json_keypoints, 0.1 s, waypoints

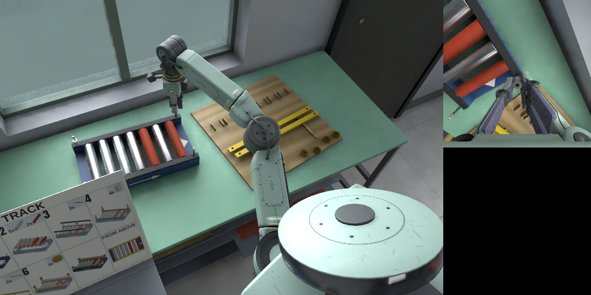R 845 -158 105, 1 0 -100, 64 -77 0, 13. Base. Camera 132 344 1083, 40 -42 -81, -67 -74 5
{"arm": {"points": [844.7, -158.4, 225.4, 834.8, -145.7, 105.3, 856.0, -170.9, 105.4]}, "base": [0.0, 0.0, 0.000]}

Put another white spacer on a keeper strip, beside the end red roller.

{"arm": {"points": [845.6, -158.1, 222.4, 836.6, -147.2, 102.4, 854.6, -168.4, 102.4]}, "base": [0.5, -0.1, 0.000]}
